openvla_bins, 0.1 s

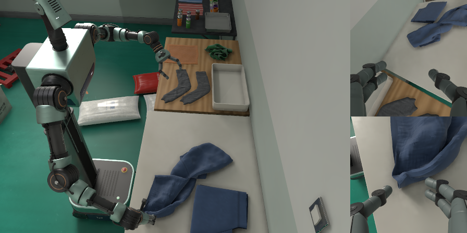R -146 485 1292, 14 32 94, 95 22 -22, 57, tips 0 -38 145, 12 36 147, -12 36 147. L -11 -256 1559, 54 84 10, -84 53 7, 73, tips 0 44 146, 12 -47 147, -12 -46 147. Base. Camera 1336, 1 -67 -74

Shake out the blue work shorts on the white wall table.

129 121 122 129 127 128 120 128 128 128 128 128 128 128 128 128 128 136 132 130 129 134 124 128 128 128 128 128 128 128 128 128 128 128 128
